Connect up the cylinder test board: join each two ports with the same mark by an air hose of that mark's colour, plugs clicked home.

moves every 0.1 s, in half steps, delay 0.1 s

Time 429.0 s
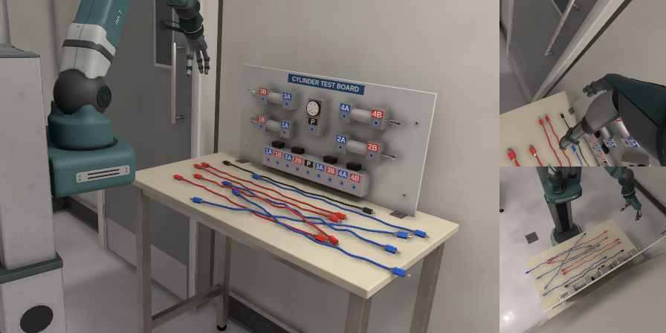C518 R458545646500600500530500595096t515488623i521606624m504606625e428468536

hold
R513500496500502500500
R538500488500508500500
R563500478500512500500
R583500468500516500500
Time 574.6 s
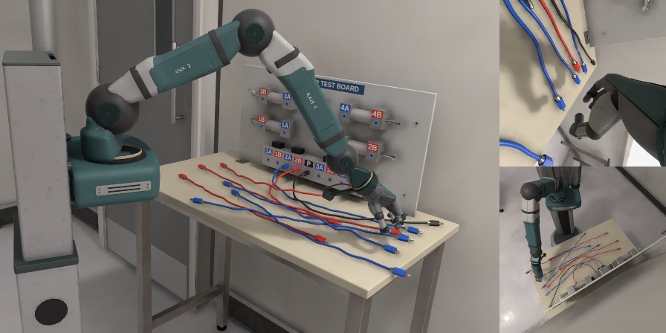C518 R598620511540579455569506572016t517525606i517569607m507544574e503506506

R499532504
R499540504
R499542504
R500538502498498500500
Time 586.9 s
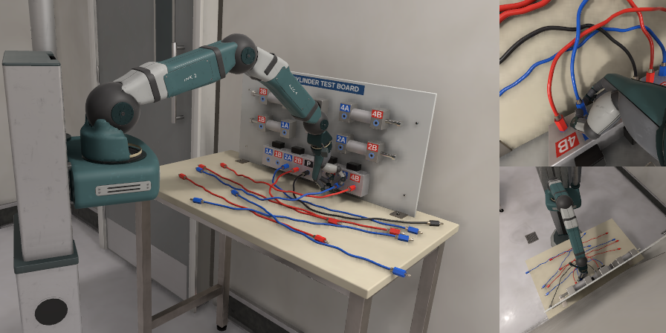C518 R580623598580559498447573543004t520532607i519557608m507545562e495521547

Rt499518488i504478483
Rt499519487i505477482
hold
hold
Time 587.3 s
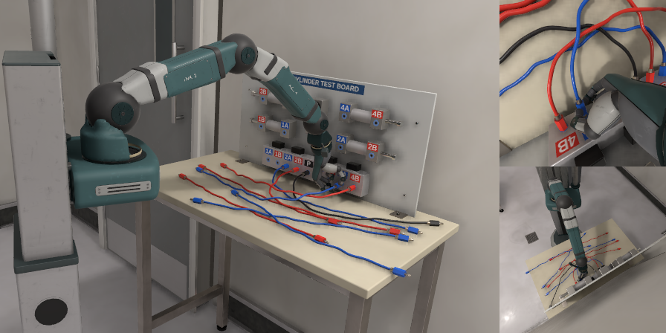C518 R580623598580559498447573543004t520532607i519557608m507545562e495521547

hold
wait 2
R503500503
R505500503
R507500506
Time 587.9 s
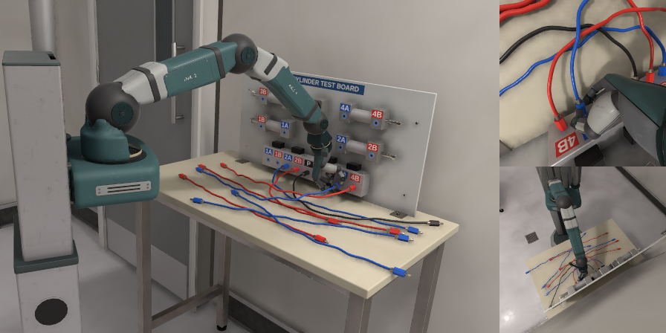C518 R580623598580559498447573543003t520533607i519557608m507545562e495521547

R509500506
hold
hold
hold
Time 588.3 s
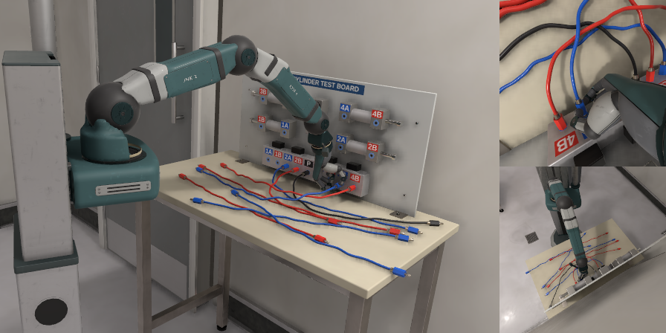C518 R580623599580559498447573543003t520533607i518557608m507545562e495522547

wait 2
Rt498519487i505477483
Rt498510496i502488493
R504500501t500499500i500499500
R502500500t500497500i500502500
R499500498t500495500i499505500
R488500489502502499500i500504500
R477502478t500498500i500504500m500500501
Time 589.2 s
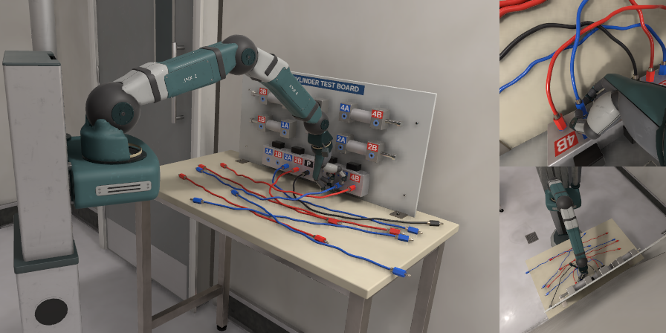C518 R580623599580559498447573543006t521531607i518559608m507545562e495521547

R473502475502502499500t499502500m500499505
R476502480t498502499m500500507
R486500488500502500500t498502499m500500507
R495500495t498501499m499500506
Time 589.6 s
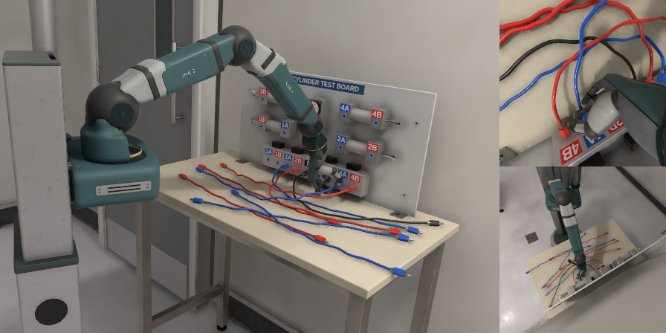C518 R576624594581558497449573545009t520529607i518563608m507544566e493515545

Rm499499505
R500500500500500500500
Rt500505500i500495500m500500502
hold
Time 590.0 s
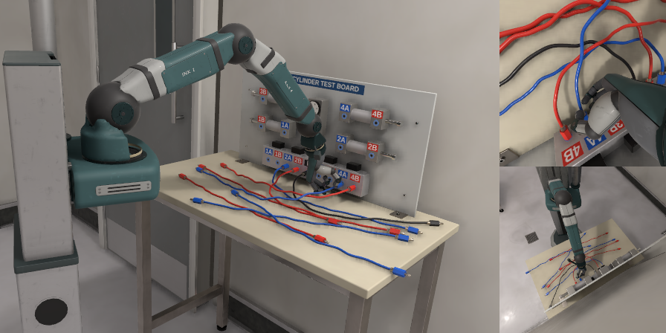C518 R575624594581559497449573545008t518530606i518563608m506543573e493515545

Ri500494500
Ri501494500
Rt500502500i501494500
Ri501494499
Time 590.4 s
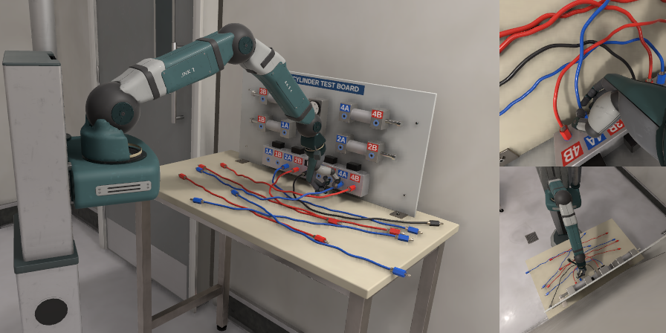C518 R575624594581558497449573545002t518534607i518558608m506544574e493515545

Rt500503500i501494499
Rt500503500i501495499
Rt500504500i501495498
Rt500505497i500494496
Rt502515491i503485489m500500498
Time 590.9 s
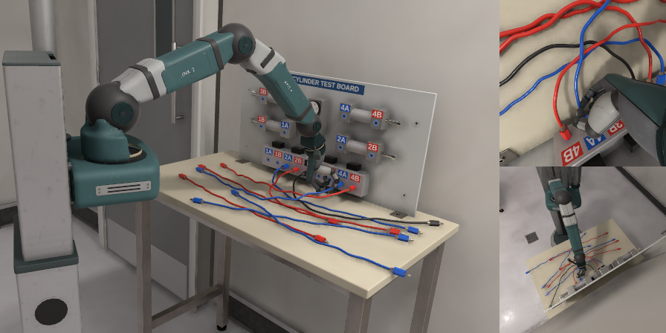C518 R575624594581559497449573545000t518536607i520552609m506544574e493515545

Rt503523484i505478481m500500497
Rt503525482i506477480m500500497
R503498503m500500497
R509494506m500500497
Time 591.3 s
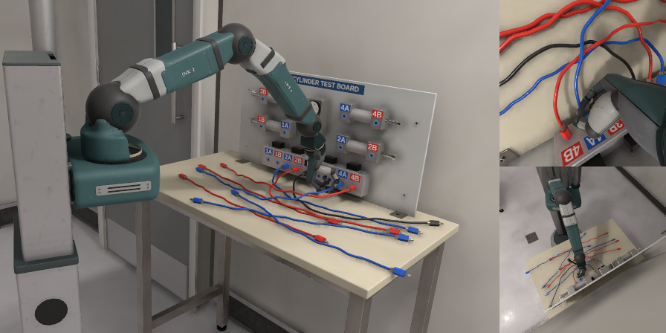C518 R575624594581558497449573545000t518537606i519552609m506544571e493515545

R510494509m500500497
R514496512m500500497
R515500516m500500497
R516500517m500500497
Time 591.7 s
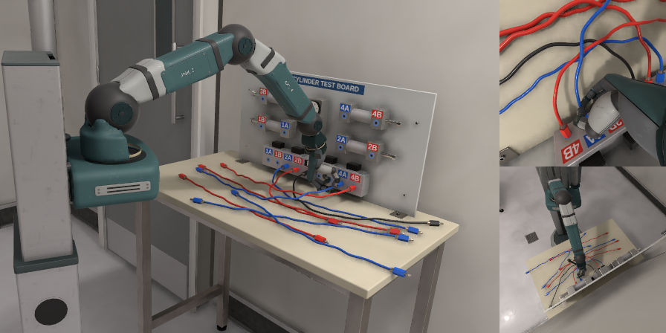C518 R576623594581559497449573545000t518537606i519552609m506544568e493515545

R520498519t503524484m500500497
R521498522m500500497
R520500519t503524484m500501498
R523500522
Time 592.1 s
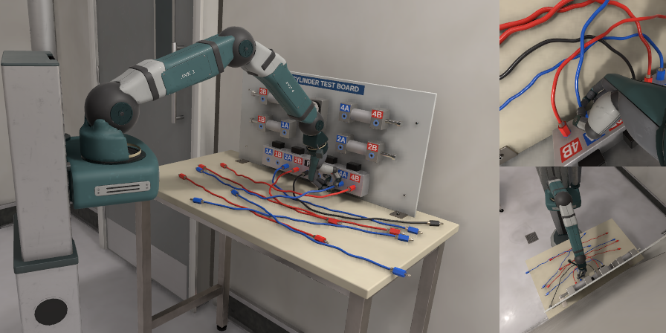C518 R576623595581559497448573545000t518537605i519552608m506544564e494517546

hold
R520498519
R510498511
R500498502
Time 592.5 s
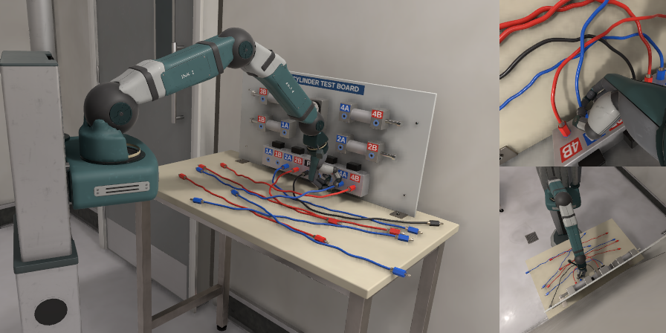C518 R577623595581559497448573545000t519536604i519552607m506545563e494518546

R497498497
R497500495
R499500496
hold
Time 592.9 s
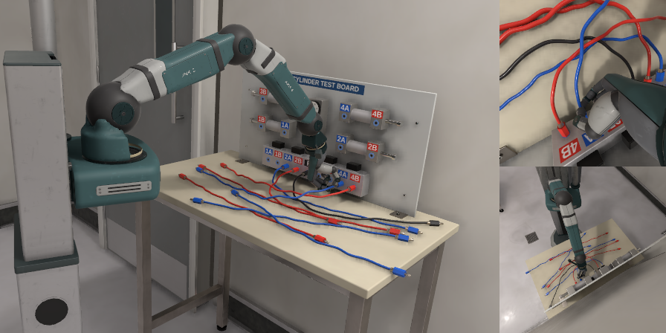C518 R576623595581558497449573545000t518536606i519552609m506545563e493515546

R501500496
Rt503522486i505479483m500500499
Rt502519488i504481485
Rt502513492i503489490m500500502
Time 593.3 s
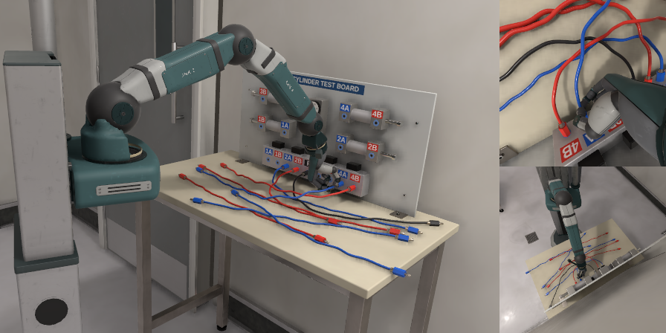C518 R576623595581558497449573545000t518536606i519552609m506545563e493515545

Rt500501498i500504496m500498507
R498500500t499490501i498515499m500499508
Rt499488502i498516499
R496500501t499487503i498514501
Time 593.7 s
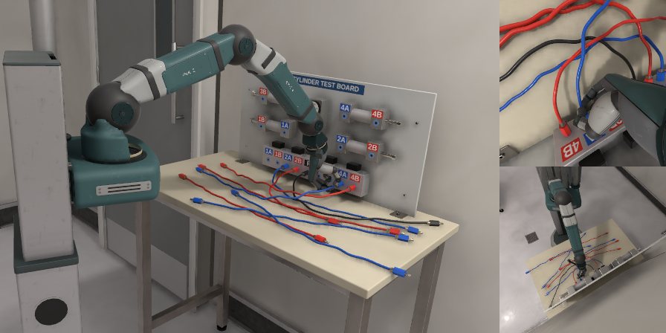C518 R576623594581559497449573545000t518535605i519557606m506543568e493515545

Rt500495500i500505500m500500505
Rt500499499i500501500
R498496500i500499500m500500503
R482486498
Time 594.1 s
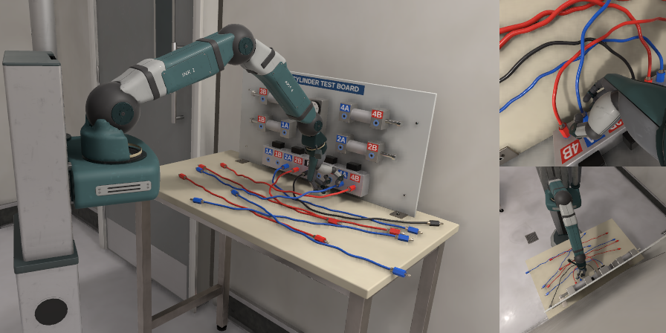C518 R576623594581559497449573545017t517524607i517569607m506543574e493515545

R465472493500498500500
R449460475500500500500
R445456457502504500500
R459466450508516500500
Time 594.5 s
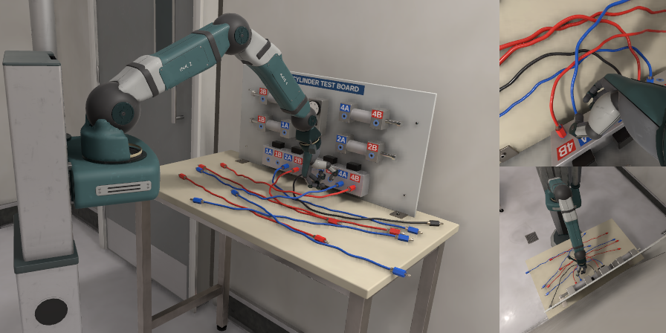C518 R569618592581558498448573545016t517525606i517569607m506544574e489507544

R479480451514528501500
R494492457516534502500
R501496463516532502500
R503498466516532502500
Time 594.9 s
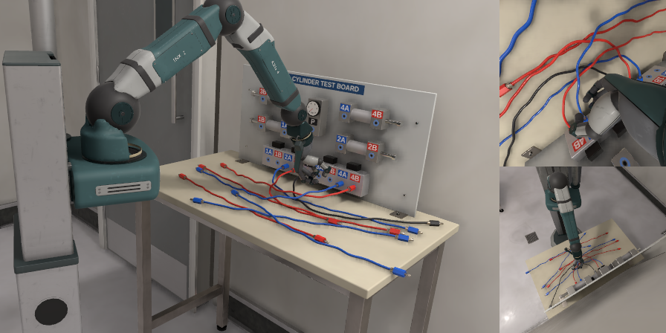C518 R563613582580559489457569559016t517525606i517569607m506544574e485497538

R504498468518532501500
R505498470518532501500
R508500469518532502500
R508500469518532502500
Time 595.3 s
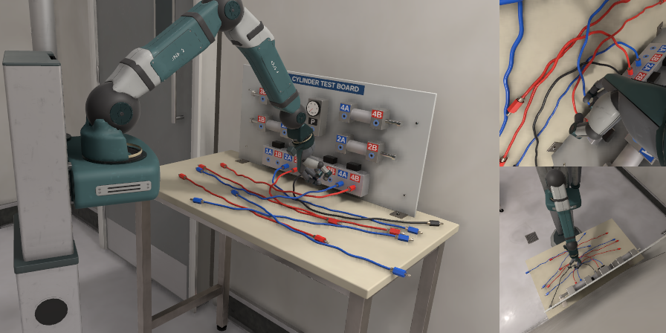C518 R564613575576562479472560575016t517525606i517569607m506544574e485495535

R506500468518532501500
R506498468518530501500
R506498468518530501500
R508498469520530501500
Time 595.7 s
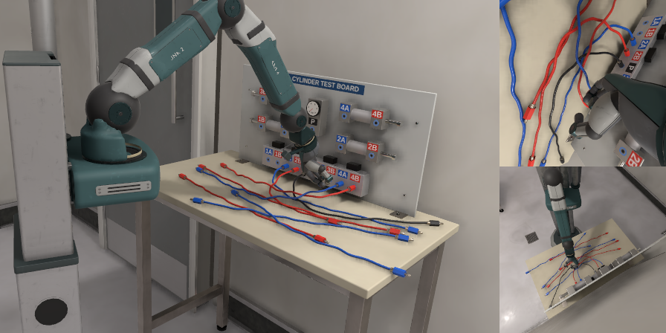C518 R565613568569566471491548587016t517525606i517569607m506544574e486494532

R506498468520532501500
R506498468520530501500
R506498468521530499500
R506500468521530499500
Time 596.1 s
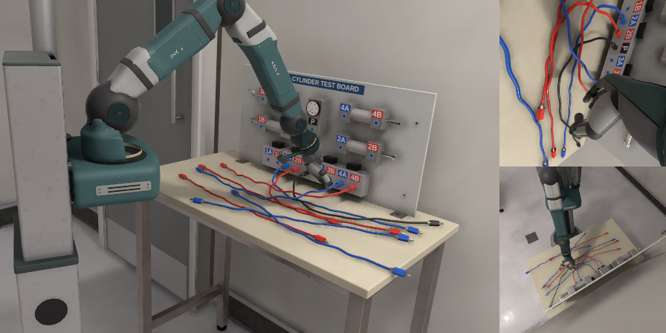C518 R566613562561571466511535593016t517525606i517569607m506544574e486493529

R506500467520530501500
R506500467520530501500
R508502467523530500500
R506510468521528499500
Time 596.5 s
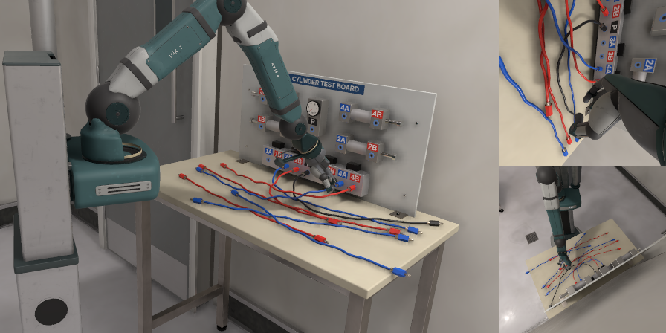C518 R567613555553577465531520593016t517525606i517569607m506544574e487492525

R505518470519524499500
R504530476515518500500
R502538484510512501500
R501528494
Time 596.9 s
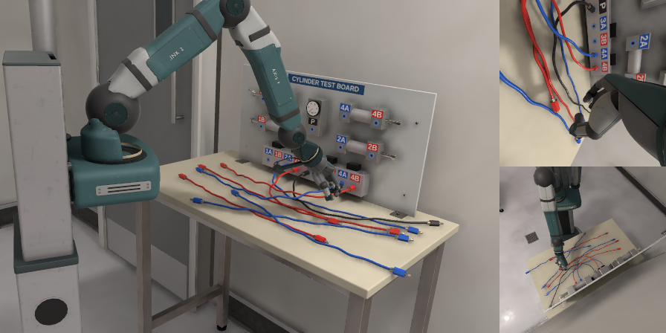C518 R568616550548582467547508588016t517525606i517569607m506544574e490494523

R500510498
R500500500500500500500
hold
R500502500t500501500
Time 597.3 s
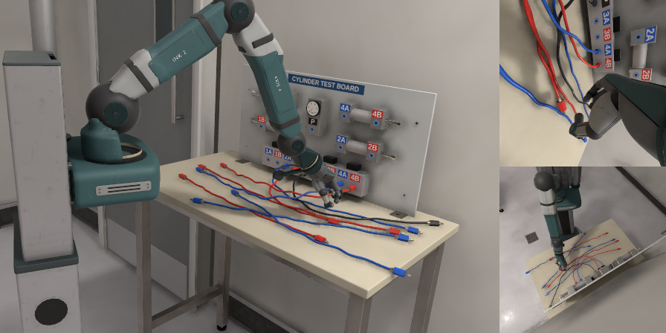C518 R568620549546582468550506587016t517525606i517569607m506544574e492496524

R500514500t500504499i500496499m500500499
R500528500t500502500i500498500m499500500
R501536502t501505499i501495499m500500499
R501538502t500499500i500500501m500500501
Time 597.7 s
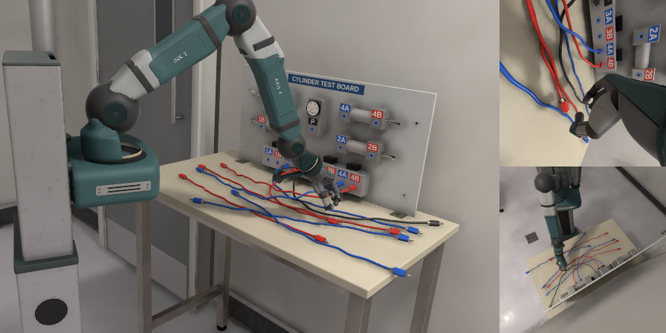C518 R568622549546582468550506587013t517527606i517567607m506544574e493498524

R501534502t500503499i500496499m500500499
R500530502t500499501i500501501m500500501
R500524502t500499501
R500516500
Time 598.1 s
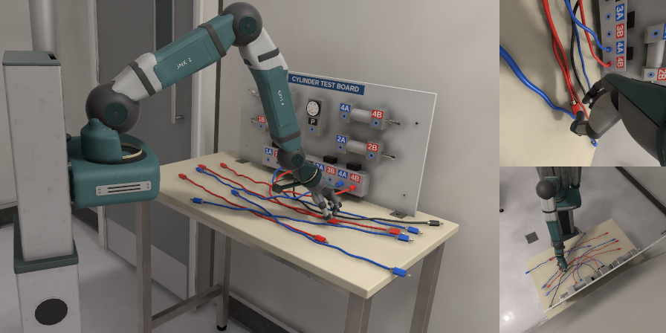C518 R568630549546583468550506587010t517529606i518565607m506543573e497504526

R500510500
hold
hold
Rt500505500i500495500
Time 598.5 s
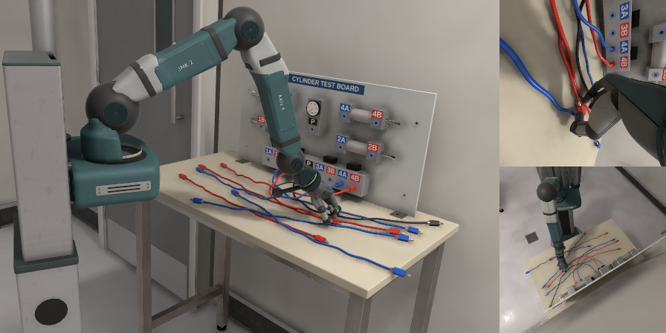C518 R568632549547582468550506587012t517528607i518566608m506543574e498505526

hold
hold
Ri500495500
Rt500502500i500495500
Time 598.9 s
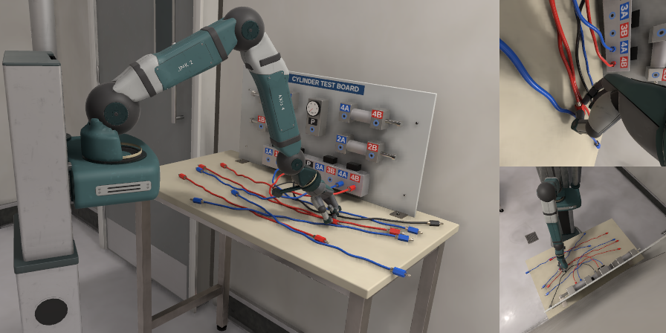C518 R568632550547582468550506587006t517532607i518562608m506543574e498505526

hold
Rt501503500i501495500
Rt501503498i501495498m500500499
Rt502513492i503486492m500500497
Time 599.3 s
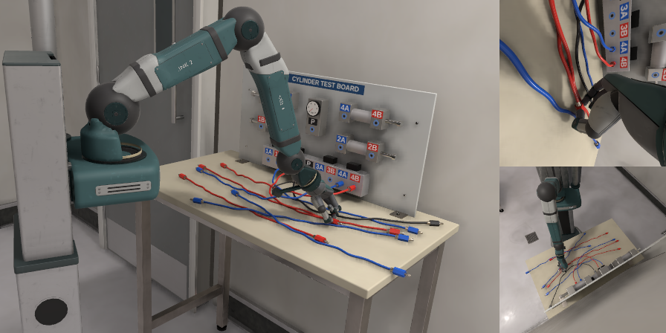C518 R568632550547582468550506587003t517533607i518559608m506543574e498505526

Rt503522485i505478484
R499502498t503525484i505477483m500500497
R499496498m500500497
R500488498m500500497
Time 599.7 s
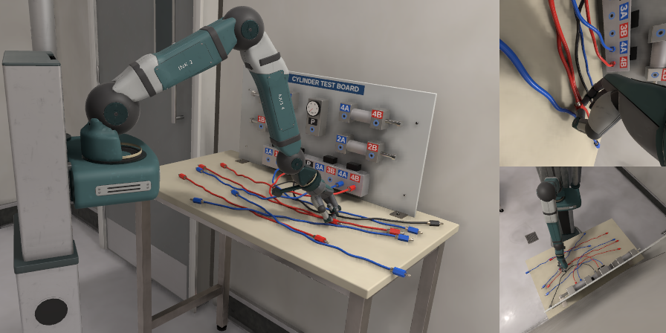C518 R568632549546583468550506587002t517534606i518559609m506544571e498505526

R502480500t504522486i506476481m500500497
R500474500i506475480m500500497
R498482500
Rt503516490i504483488m500500497
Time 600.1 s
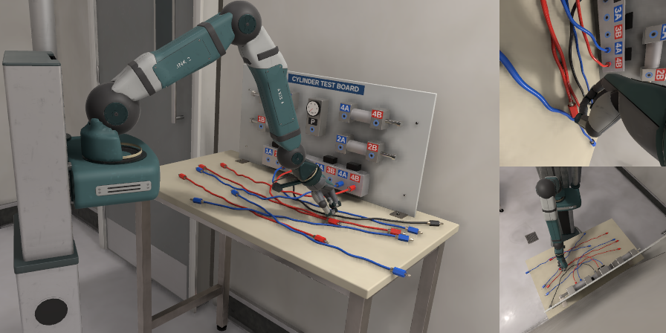C518 R568628549547582468550506587000t518542602i520551604m506544567e496502525

R500500500m500500497
Rt500499504i500500503m500500508
Rt500500503
Rt500499502i500501501
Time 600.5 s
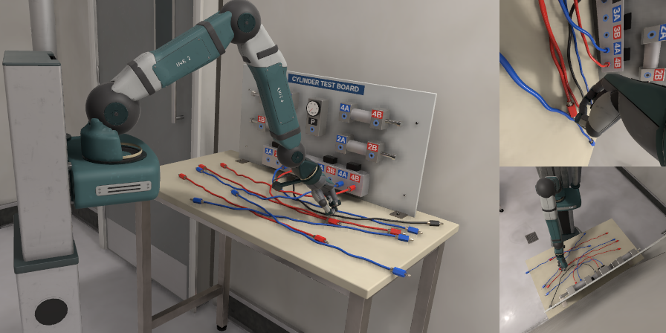C518 R568628549546583468550506587000t518542604i519552607m506543569e496501525

R500500498t500501500i500497498m500500502
R504502493t500497500i499501498m500500501
R509502488500502500500t500491501i499509499
R512504485500504500500t500488502i498513500
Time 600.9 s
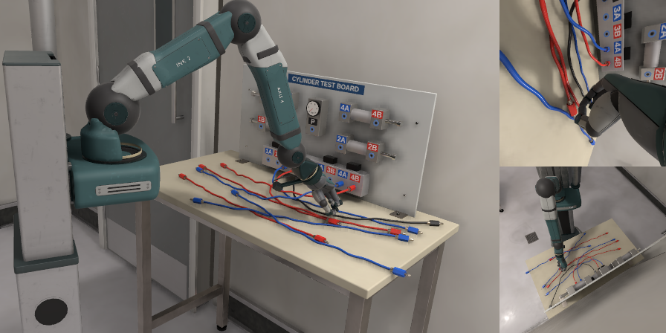C518 R568628549546582468550506587000t517541605i519553608m506543574e496502525

R513504483500504500500
R510502484500504500500
R509504488t500498500
R506512493t500499499
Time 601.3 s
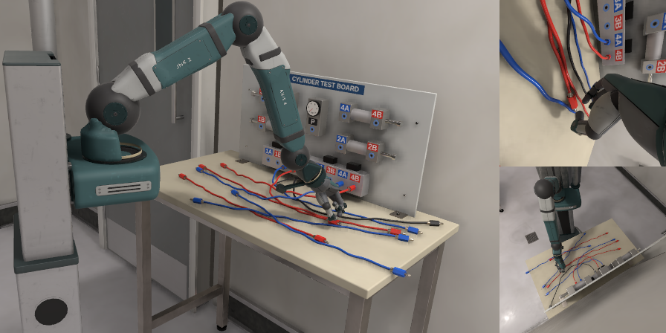C518 R571628546545583466552506585010t517529607i517565608m506543574e497503523

R501518496
R500518498
R499514498
R493508494
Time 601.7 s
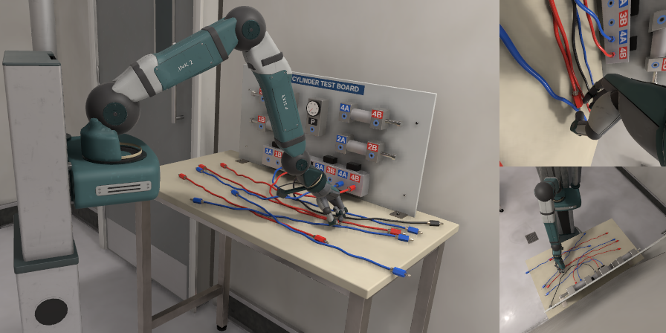C518 R571632545545582466552506585011t517529606i517566608m506543574e499505523

R488502489500502500500
R484500482
R483500479500502500500
R483500479500502500500
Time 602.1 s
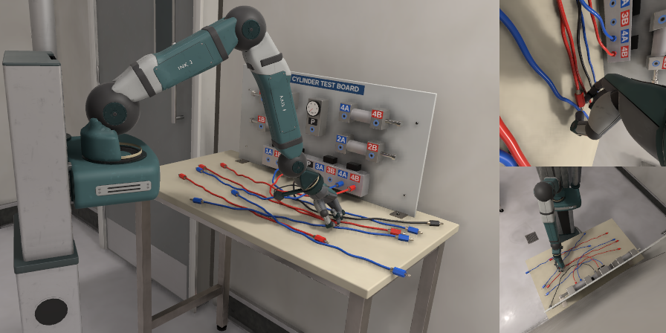C518 R569633542545582465553506584011t517529606i517566608m506543574e499505523

R481500487
R477502511500496500500
R478502530500494500500
R488506524500494500500
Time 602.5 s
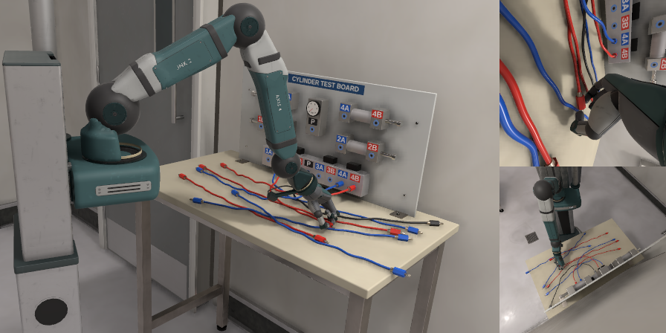C518 R564633542545582466553506585011t517529606i517566608m506543574e498503522

R498508510
hold
hold
hold
R501500502t501502501i500499500
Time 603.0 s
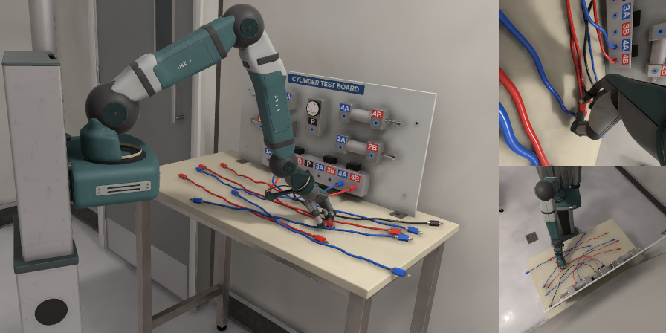C518 R564633544546582467551506586011t517529606i517566608m506543574e498504524

R501496502t501505499i501494498m500500499
R502496500t501504501i501496500m499500500
R502498499t501506497i501494497m500500499
R502502499t501506497i501494497m500500497
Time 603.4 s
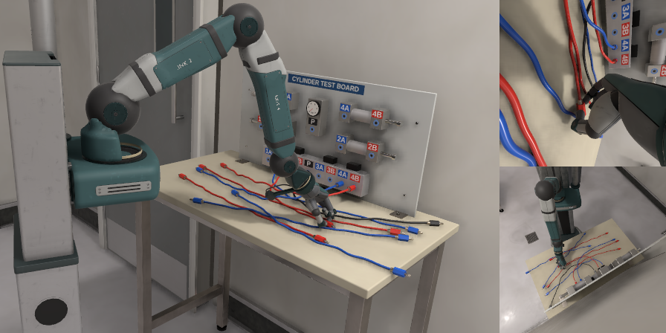C518 R564633544546582467551506586007t517531606i518563607m506543574e497503524

Rt500503498i500497498
R500504500m500500497
R500506500t501503499i501496499m500500497
R500506500t501504499i501495499m500500497
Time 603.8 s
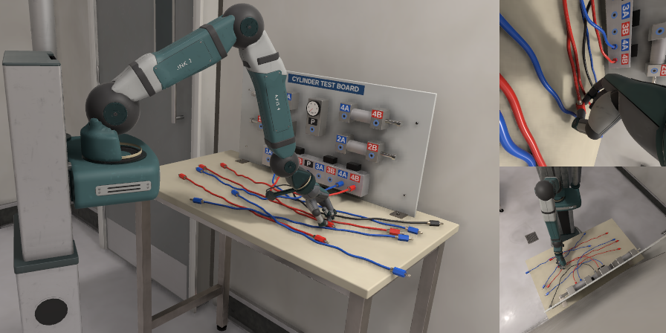C518 R564633544546582467551506586004t517533605i518561606m506543571e498504524

Rm500500497
Rm500500497
Rt501503500i501496499m500500497
R502500500i500497499m500500497
Rm500501498
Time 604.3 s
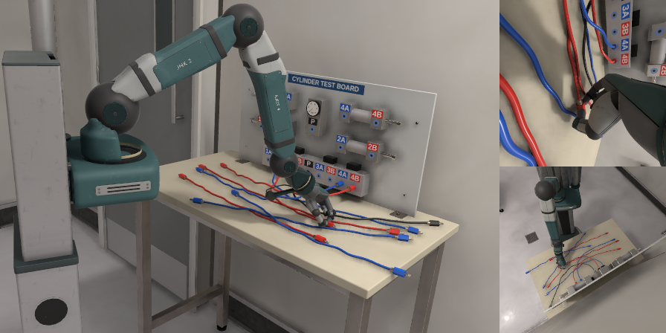C518 R564633544546582467551506586003t517534605i518561607m506543566e498504524

hold
R500502500
R500500500
hold
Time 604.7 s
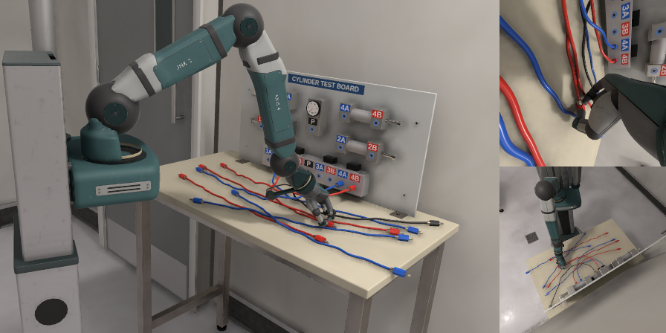C518 R564633544546582467551506586004t517534606i518561607m506544564e498504524

hold
hold
Ri501497499
Rt500502499m500500501
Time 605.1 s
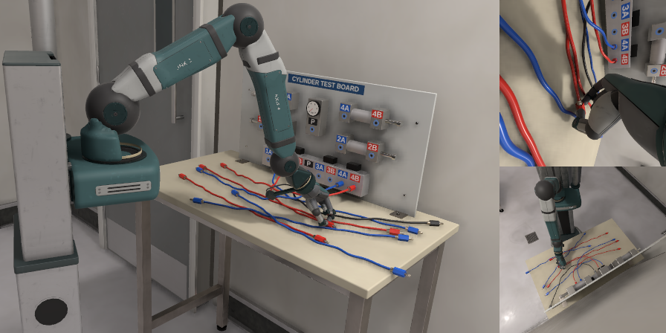C518 R564633544546582467551506586004t517534606i518561607m506544564e497503524

Rt501500500i500500499m500499505
Rt500497500i499502500m500501507
Rt500497501i499503500m500500506
Rt500497501m500500506
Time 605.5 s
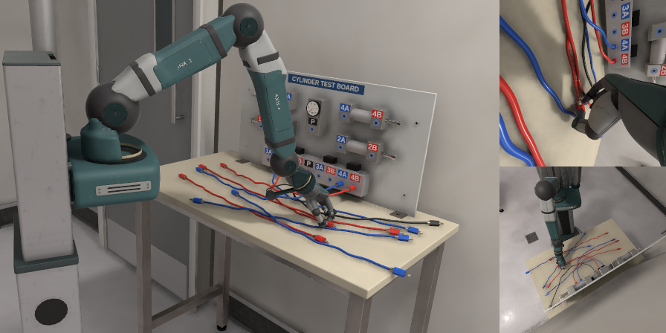C518 R564633544546582467551506586005t518532606i518562607m506544569e498503524

Rm500499504
Rm500500502
Rm500500501
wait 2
R495504495500502500500
R489506487
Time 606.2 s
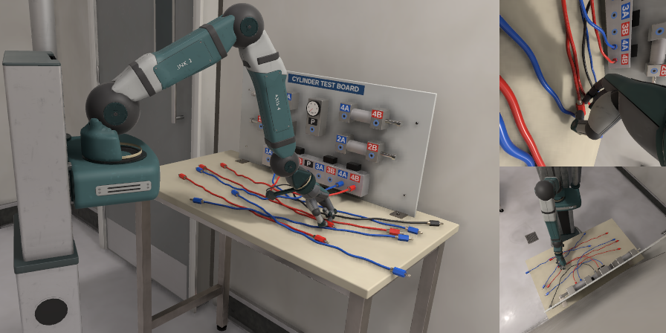C518 R564633544546582467551506586008t518530607i518564608m506543574e498504524

R485506484500502500500
R484506483500502500500
R490508489i500499500
R496510493
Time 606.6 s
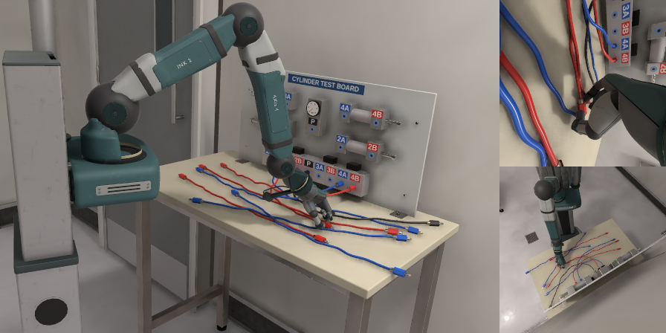C518 R562633542546582466552506585008t517531606i518564608m506543574e498503523

R497510495
R497512497i500498500
Rt502498501
hold
Rt503498502i501497500
